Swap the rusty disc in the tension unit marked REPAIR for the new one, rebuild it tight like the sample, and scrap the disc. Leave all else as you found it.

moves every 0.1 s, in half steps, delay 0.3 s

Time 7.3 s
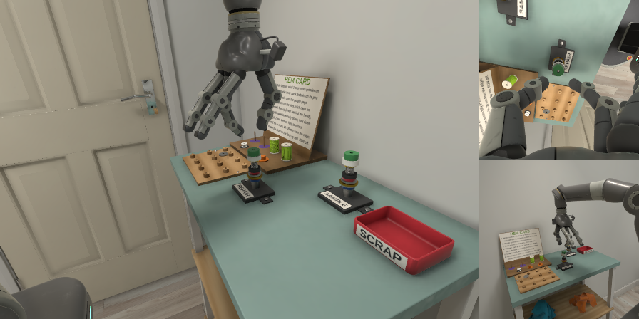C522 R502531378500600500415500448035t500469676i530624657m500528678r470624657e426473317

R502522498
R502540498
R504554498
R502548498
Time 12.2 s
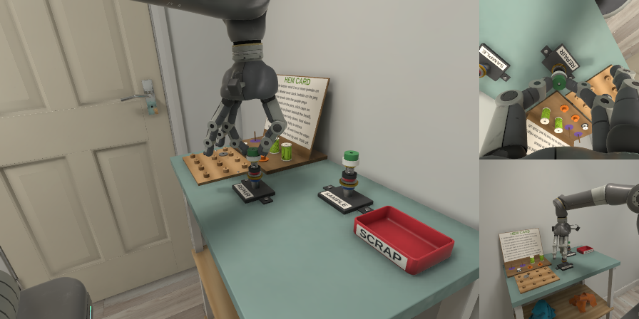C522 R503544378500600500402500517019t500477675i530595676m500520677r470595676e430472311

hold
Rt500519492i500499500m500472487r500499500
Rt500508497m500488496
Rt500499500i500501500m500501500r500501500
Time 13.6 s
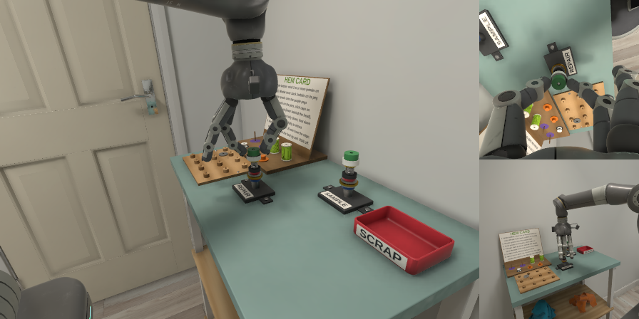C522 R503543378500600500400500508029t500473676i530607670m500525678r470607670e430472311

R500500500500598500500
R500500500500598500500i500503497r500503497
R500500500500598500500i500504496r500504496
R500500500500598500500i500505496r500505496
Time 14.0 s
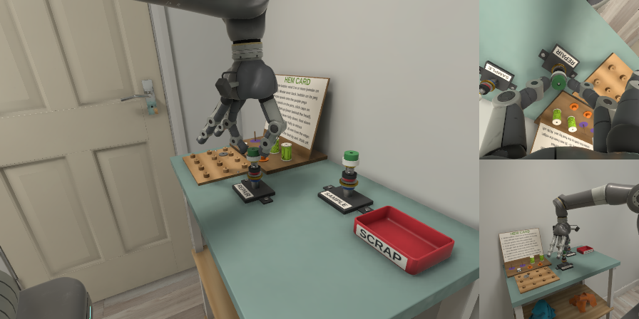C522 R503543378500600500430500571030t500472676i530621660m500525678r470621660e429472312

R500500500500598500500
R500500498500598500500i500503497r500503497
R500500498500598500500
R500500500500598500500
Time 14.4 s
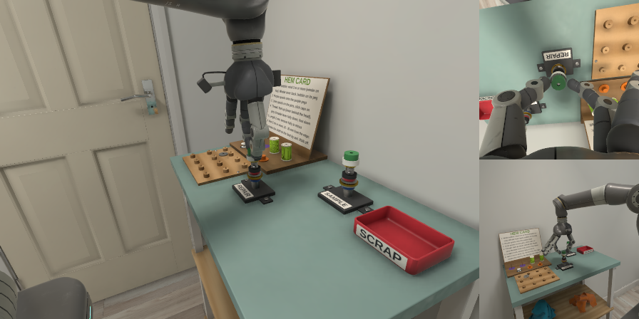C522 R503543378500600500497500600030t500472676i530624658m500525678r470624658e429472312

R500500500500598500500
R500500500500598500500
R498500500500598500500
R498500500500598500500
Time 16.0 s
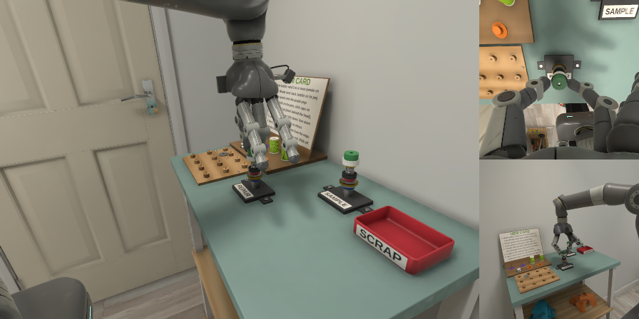C522 R503544378500600500522500403030t500472676i530625657m500525678r470625657e427472315

R500500500500598500500
R500500500500598500500
R500500500500586500500
R500500500500548500500
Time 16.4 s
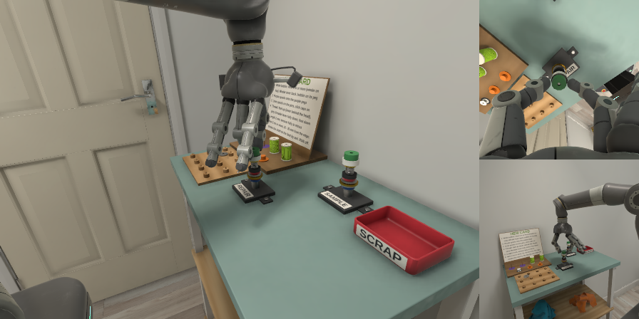C522 R503544378500600500441500419030t500472676i530625657m500525678r470625657e426472316

hold
hold
R500500500
Rt500506500m500495500
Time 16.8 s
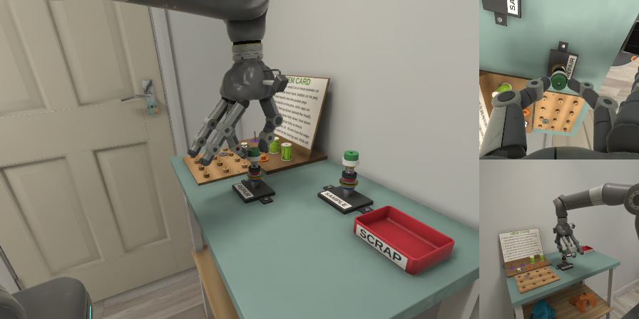C522 R503544378500600500414500449030t500472676i530625657m500525678r470625657e425472316

Rt500512500m500489500
Rt500505500m500496500
Rt500504498i500498502m500494498r500497502
Rt500509495i500493506m500486493r500493506
Rt500514494i500493506m500479491r500493506
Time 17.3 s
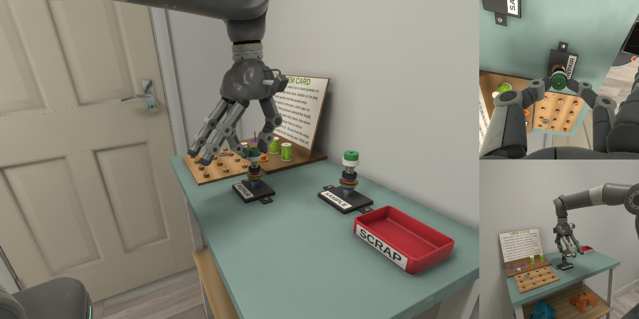C522 R503544378500600500414500448022t500477677i530625657m500521679r470625657e425472316

R500500500500490500500i500492506m500481492r500492506
R500498500500456500500t500514495i500492506m500480492r500492506
R500498500500424500500i500492506r500492506
R500498500500408498500i500492505r500492505
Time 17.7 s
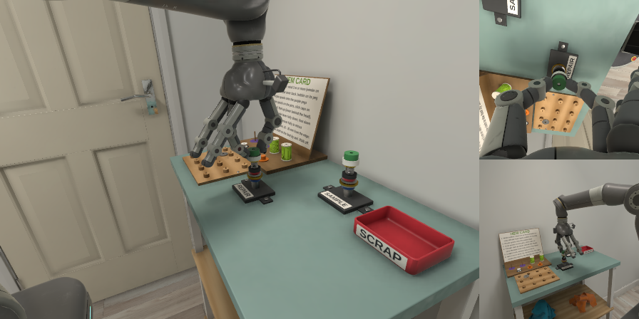C522 R503544378500600500415500447020t500477676i530619662m500520677r470618662e425472316

R500498500500404498500i500492505r500492505
R500498500500402500500i500492505m500479492r500492505
R500498500500400500500i500492505r500492505
R500498500500402500500i500492504r500492504
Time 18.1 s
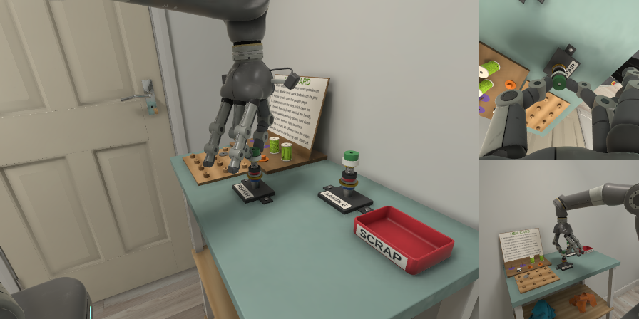C522 R503544378500600500458500409020t500477675i530609669m500520677r470608669e426472316

R500498500500402500500
R500498500502402500500
R500498500502402500500i500497501r500497501
R500498502500402500500
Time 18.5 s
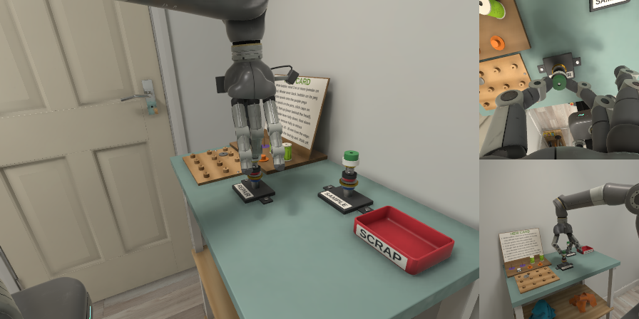C522 R503544378500600500532500405020t500477675i530599675m500521677r470599675e427472315

R500498502500404500500
R500498502500404500500
R498498502500404500500
R498498502500406500500
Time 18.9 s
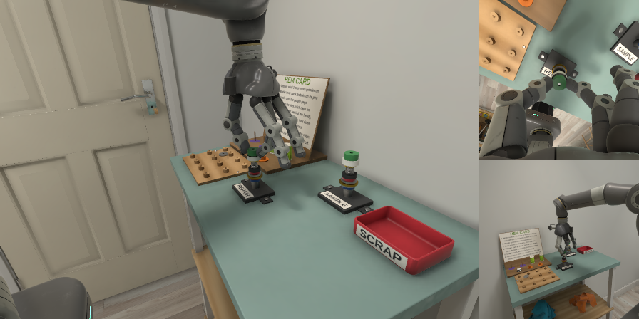C522 R503544378500600500588500452020t500477675i530595676m500521677r470595676e427472314

R498498502500406500500
R498498502500406500500
R498498502500406502500
R498498502500406502500
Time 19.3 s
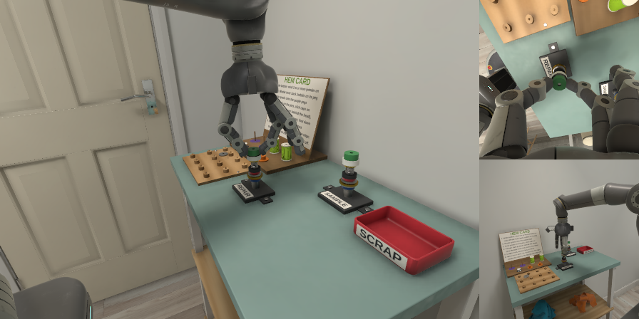C522 R503544378500600500597500523020t500477675i530595676m500521677r470595676e428472313

R498498502500406500500
R498498502500406500500
R498498502500406500500
R498498502500404500500
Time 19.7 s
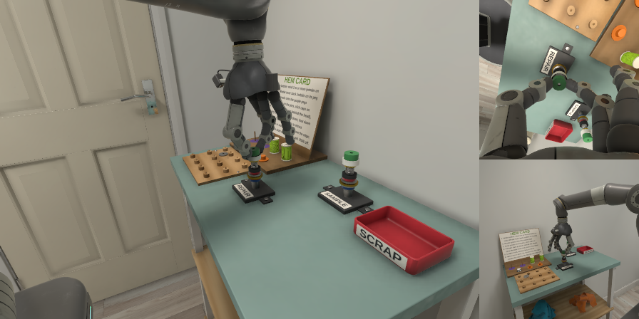C522 R503544378500600500565500576020t500477675i530595676m500520677r470595676e428472313

R498498500500402500500
R498498500500402500500
R498498500500402500500
R498498500500402500500
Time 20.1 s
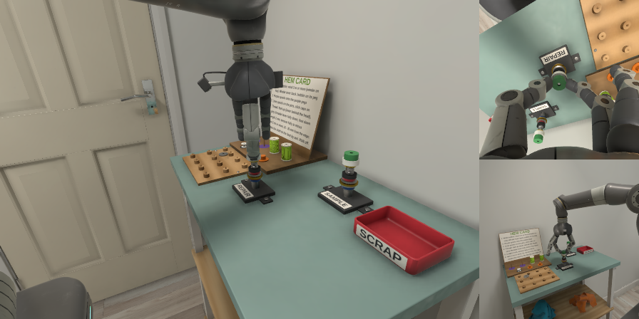C522 R503544378500600500488500599020t500477676i530595676m500520677r470595676e429472312

R498498500500402500500
R498498500500402500500
R498498500500402500500
R498498500500410500500
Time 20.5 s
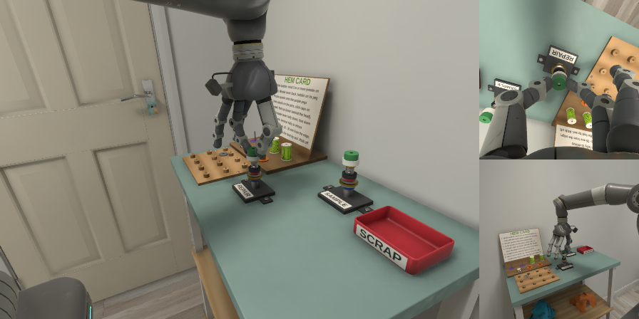C522 R503544378500600501423499564020t500477676i530595676m500520677r470595676e430472311

R498498500500446500500
hold
hold
Rm500480492
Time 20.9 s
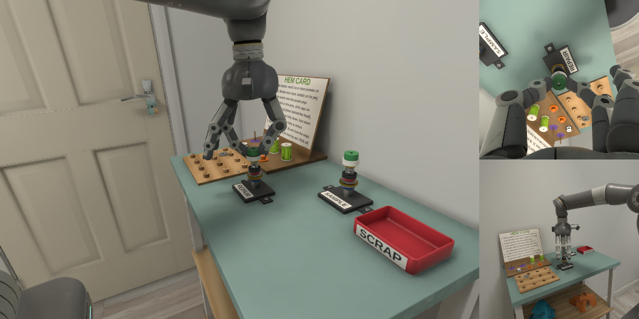C522 R503544378499600500400499501020t500477676i530595676m500520677r470595676e430472311

Rt500506498m500490497
Rt500499500m500500501
Rt500498500m500502500
Rt500498500m500503500
Rt500498499m500503499
hold
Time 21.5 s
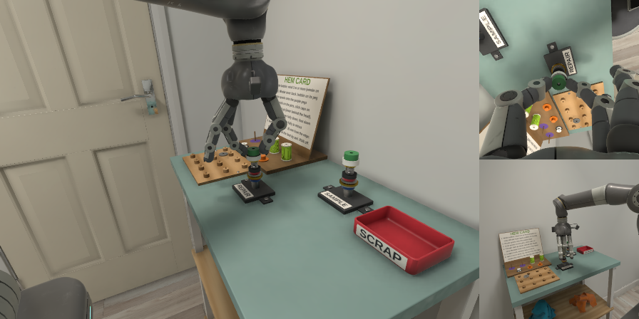C522 R503543378499600500400499498023t500475676i530595676m500522678r470595676e430472311

Rt500499500
hold
R502500498500522500500i500513493r500513493
R502500500500558500500t500499500i500517491m500501500r500520489
R500500500498584500500i500517490m500501501r500520488
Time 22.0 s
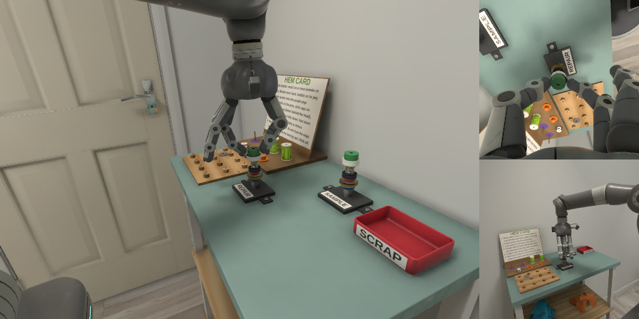C522 R503543378499600500400499498028t500473675i530595676m500524677r470595676e430472311

R498500500498594500500i500515490r500516489
R500500500500598500500i500513490r500511492
R500500500500598500500r500507494
R500500498500598500500i500505496r500503497
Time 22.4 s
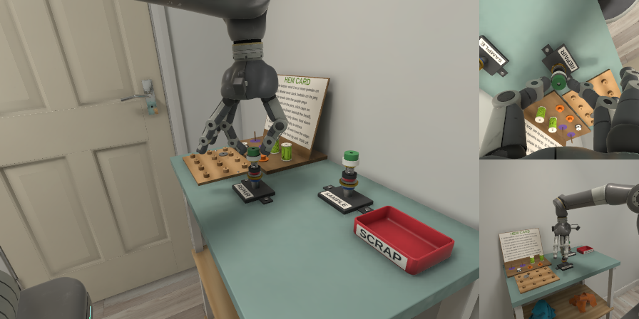C522 R503543378499600500410500544030t500472676i530613666m500525678r470615665e430472312

R500500500500598500500r500502498
R500500500500598500500i500501499r500505496
R500500500500600500500
R500500498500598500500r500502498
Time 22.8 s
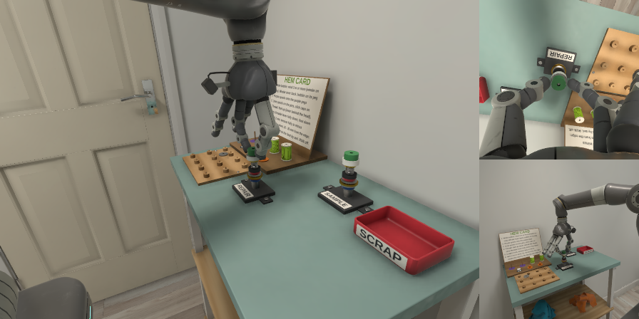C522 R503544378499600500465500594030t500472676i530624657m500526678r470621660e429472312

R500500498500596500500i500503497
R500500500500594500500
R500500500500594500500
R500500500500594500500
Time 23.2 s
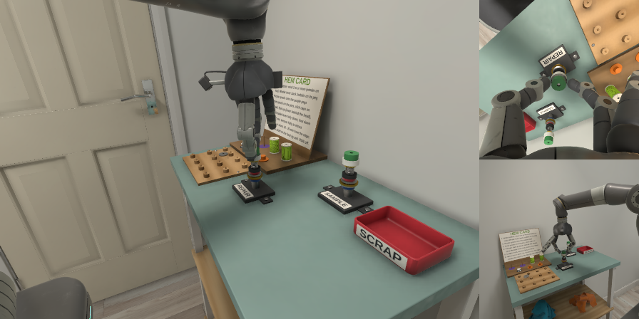C522 R503544378500600500540500592030t500472676i530622660m500526678r470625657e429472313

R500500500500594500500
R500500500500594500500
R500500500500594500500
R498500500500594500500
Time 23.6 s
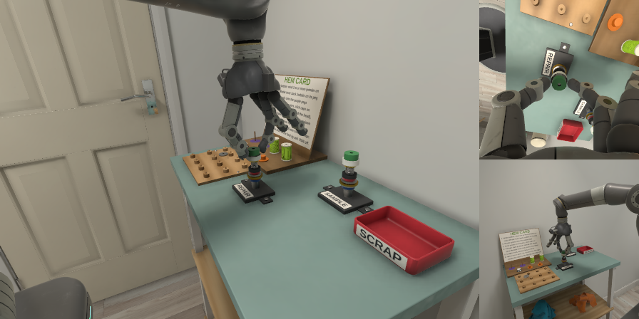C522 R503544378500600500591500542030t500472676i530622659m500526678r470624657e428472313

R500500500500594500500
R500500500500594500500
R500500500500596500500
R500500500500598500500
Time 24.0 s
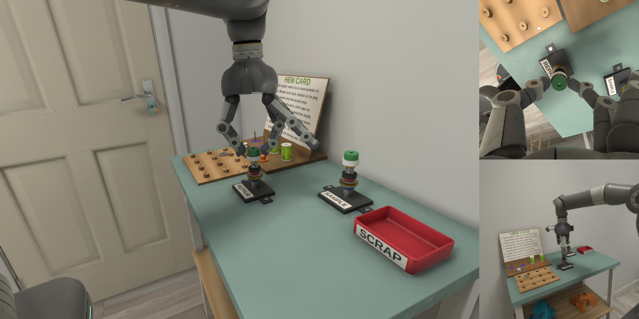C522 R503544378500600500596500471030t500472676i530622659m500526678r470624657e428472314

R500500500500598500500
R500500500500598500500
R500500500500598500500e492500508
R500500500500598500500
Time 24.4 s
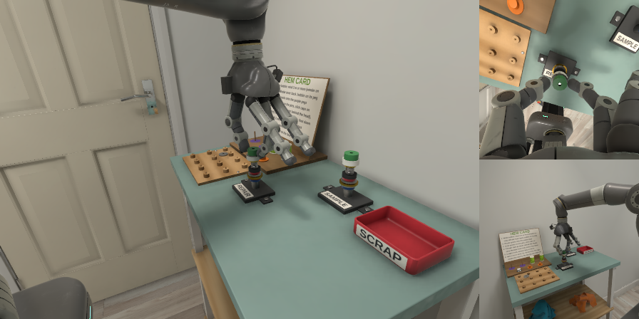C522 R503544378500600500551500414030t500472676i530622659m500526678r470624657e427472314

R500500502500598500500
R502500500500598500500
R500500498500598500500
R498500500500598500500
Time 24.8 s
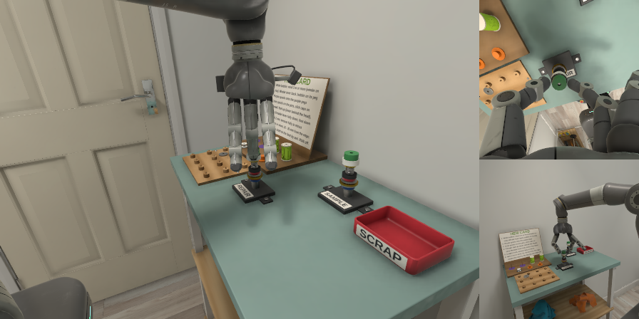C522 R503544378500600500478500403030t500472676i530622659m500526678r470624657e426472316

R500500500500572500500
R500500500500532500500
hold
hold
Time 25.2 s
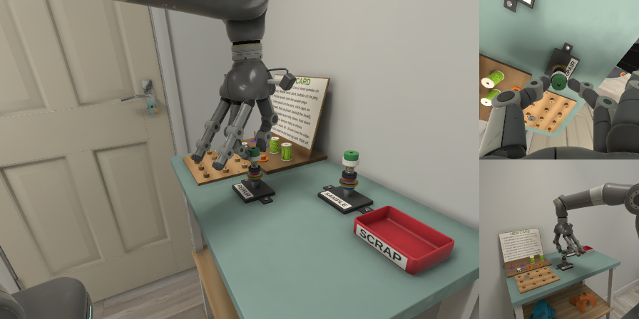C522 R503544378500600500418500442030t500472676i530622659m500526678r470624657e425472316

Ri500503498m500499500
Rt500509500m500490500
R502500500t500512500m500488500
Rt500505500m500498499
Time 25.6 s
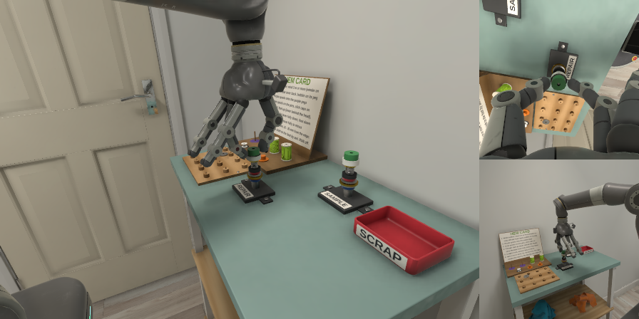C522 R503544378500600500414500449030t500472676i530622659m500526678r470624657e425472316

Rt500503498i500498502m500491496r500498502
R500502500t500508496i500493506m500482492r500493506
Rt500512494i500493506m500477490
R500500500500476500500i500492506r500492506
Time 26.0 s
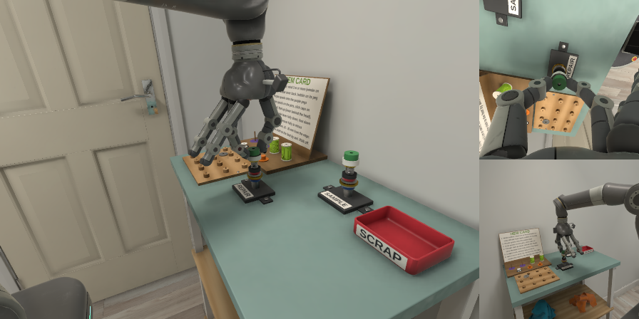C522 R503544378500600500414500448022t500477677i530624657m500522679r470624657e425472316

R500498500500440500500t500513495i500492506m500477491r500492506
R500498500500416500500i500492506r500492506
R500498500500406500500i500492505r500492505
R500498500500402500500i500492505r500492505
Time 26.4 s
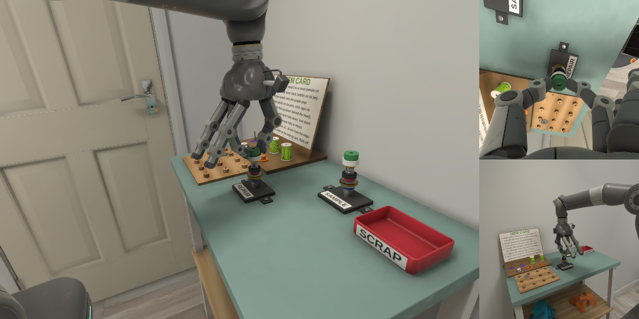C522 R503544378500600500422500437020t500477675i530616664m500520678r470616664e426472316

R500498502500402498500i500492505r500493504
R500498502500402498500i500492505r500493504
R500498500500402500500
R500498502500400500500r500495502
